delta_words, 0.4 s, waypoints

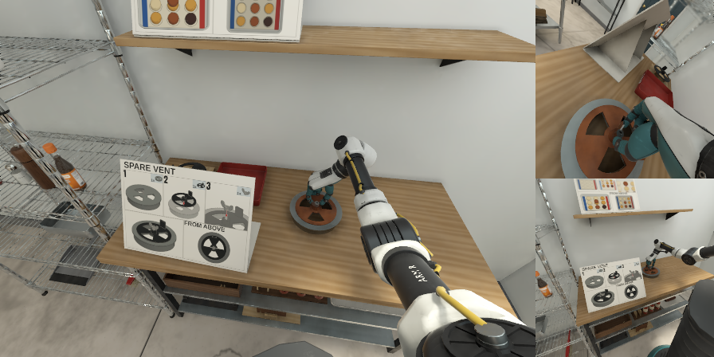R 173 627 554, 0 100 -1, -100 0 5, 11, tips 19 29 124, 15 66 125, 6 44 71, -10 40 62, -21 39 56. Base. Camera 702, 0 68 73, 100 0 0

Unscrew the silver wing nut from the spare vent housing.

R right 0 ccw 3 close 3t496501499i501497500m500500497r500501497l499501499 B500500500
